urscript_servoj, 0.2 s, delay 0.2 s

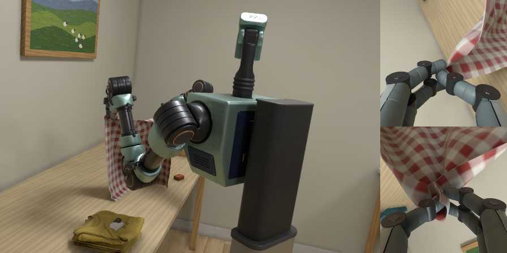R joints 39 -12 120 5 -110 -69, 605 -130 364, 71 29 -64, 4 89 45, 0, tips 0 -6 142, 12 8 144, -12 7 144. L joints 38 -10 120 9 -105 -5, 617 130 380, 77 -32 -56, -56 8 -82, 0, tips 0 -1 141, 12 -5 146, -12 3 142. Torso joints 711. Base. Camera -661 855 646, 72 -66 -19, -65 -75 12
servoj([0.6724, -0.2140, 2.0936, 0.0867, -1.9258, -1.2098]) # right
rq_move(255) # right
set_thumb([0.000, -0.006, 0.142]) # right
set_index([0.012, 0.008, 0.144]) # right
set_middle([-0.012, 0.007, 0.144]) # right
servoj([0.6663, -0.1746, 2.0973, 0.1625, -1.8268, -0.0925]) # left
rq_move(255) # left
set_thumb([0.000, -0.001, 0.141]) # left
set_index([0.012, -0.005, 0.146]) # left
set_middle([-0.012, 0.003, 0.142]) # left
set_torso([0.711])
set_base([0.000, 0.000, 0.0000])

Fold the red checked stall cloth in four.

servoj([0.7255, -0.2307, 2.1367, 0.0653, -1.9280, -1.2747]) # right
set_thumb([0.000, 0.012, 0.132]) # right
set_index([0.012, -0.007, 0.137]) # right
set_middle([-0.012, -0.007, 0.138]) # right
servoj([0.7365, -0.1785, 2.1270, 0.1545, -1.9009, -0.0656]) # left
set_thumb([0.000, -0.016, 0.131]) # left
set_index([0.012, 0.012, 0.136]) # left
set_middle([-0.012, 0.013, 0.137]) # left
set_base([0.000, 0.000, 0.0001])
